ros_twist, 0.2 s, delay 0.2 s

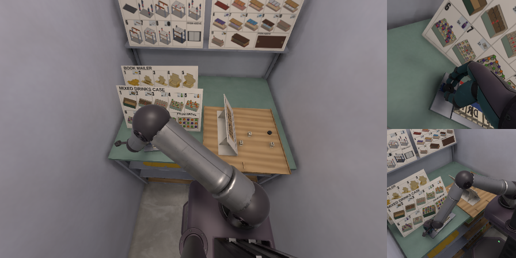R 411 480 44, 4 2 -100, 99 12 4, 19, tips 15 30 124, 23 63 125, 5 64 125, -10 42 56, -22 42 51. Base. Head 3 57. Camera 11 160 841, 54 2 -84, 5 -100 0

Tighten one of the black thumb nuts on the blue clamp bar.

twist: {linear: {x: 0.002, y: 0.003, z: -0.004}, angular: {x: 0.01, y: 0.01, z: -1.94}}
gripper: {position: 0.004}
thumb: {thumb_x: 0.000, thumb_y: 0.000, thumb_z: 0.000}
index: {index_x: 0.000, index_y: 0.000, index_z: 0.000}
middle: {middle_x: 0.000, middle_y: 0.000, middle_z: 0.000}
ring: {ring_x: 0.000, ring_y: 0.000, ring_z: 0.000}
little: {little_x: 0.000, little_y: 0.000, little_z: 0.000}
cmd_vel: {linear: {x: 0.000, y: 0.000}, angular: {z: 0.00}}
head: {pan: 0.00, tilt: 0.00}
